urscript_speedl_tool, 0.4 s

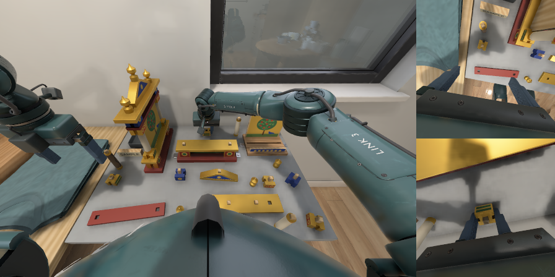R -8 456 496, 0 96 27, -100 0 -1, 35. L -330 285 208, 0 100 0, 100 0 0, 110. Base. Head 0 46. Camera 491, 0 72 70, 100 0 0

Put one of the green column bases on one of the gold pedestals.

speedl(in_tool([0.066, 0.021, -0.191, 0.00, 0.00, 0.00]), a=5) # right
rq_move(196) # right
speedl(in_tool([0.000, 0.000, 0.000, 0.00, 0.00, 0.00]), a=5) # left
rq_move(0) # left
set_base([0.000, 0.000, 0.000])
set_head([0.00, 0.00])
